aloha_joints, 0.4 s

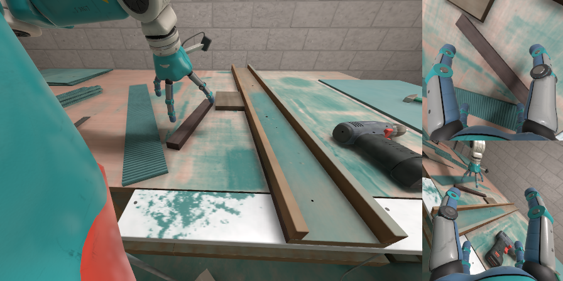R joints 22 50 -25 119 118 -41 41, 399 -111 215, 16 98 -10, 98 -17 -14, 126, tips 0 -73 123, 72 0 123, 0 72 123, -72 0 123. L joints 13 77 -21 140 -128 93 -3, 341 398 99, 33 20 -92, 52 -86 0, 126, tips 0 78 120, 78 0 120, 0 -78 120, -78 0 120. Torso joints 497. Camera 135 64 244, 54 58 -61, 74 -68 0
[0.224, 1.350, -0.365, 2.451, -2.228, 1.618, -0.053, 1.00, 0.000, 0.078, 0.120, 0.078, 0.000, 0.120, 0.000, -0.078, 0.120, -0.078, 0.000, 0.120, 0.377, 0.876, -0.441, 2.068, 2.059, -0.716, 0.707, 1.00, 0.000, -0.073, 0.123, 0.072, 0.000, 0.123, 0.000, 0.072, 0.123, -0.072, 0.000, 0.123, 0.497]

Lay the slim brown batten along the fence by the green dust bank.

[0.250, 1.330, -0.382, 2.451, -2.240, 1.640, -0.045, 1.00, 0.000, 0.078, 0.120, 0.078, 0.000, 0.120, 0.000, -0.078, 0.120, -0.079, 0.000, 0.120, 0.377, 0.875, -0.440, 2.067, 2.061, -0.718, 0.706, 1.00, 0.000, -0.073, 0.123, 0.072, 0.000, 0.123, 0.000, 0.072, 0.123, -0.072, 0.000, 0.123, 0.497]
